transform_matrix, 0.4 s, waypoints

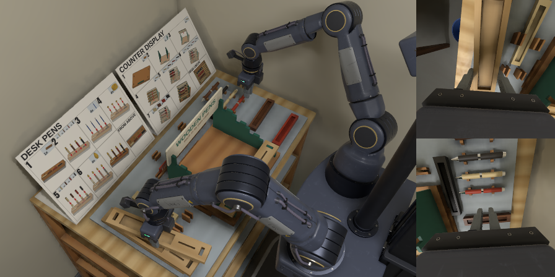R 521 -298 925, 0 0 -100, 1 -100 0, 13. L 456 345 931, 0 0 -100, 16 -99 0, 53. Base. Camera 67 712 2058, 32 -52 -79, -84 -54 1
right matrix: 1.000 0.010 0.000 0.521 0.010 -1.000 0.001 -0.298 0.000 -0.001 -1.000 0.925; gripper: 0.013
left matrix: 0.986 0.164 0.002 0.456 0.164 -0.986 -0.002 0.345 0.002 0.002 -1.000 0.931; gripper: 0.053
base: 0.000 0.000 0.000

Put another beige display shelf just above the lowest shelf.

right matrix: 1.000 0.010 0.000 0.521 0.010 -1.000 0.002 -0.298 0.000 -0.002 -1.000 0.925
left matrix: 0.892 0.453 0.002 0.447 0.453 -0.892 0.000 0.295 0.002 0.001 -1.000 0.991; gripper: 0.043
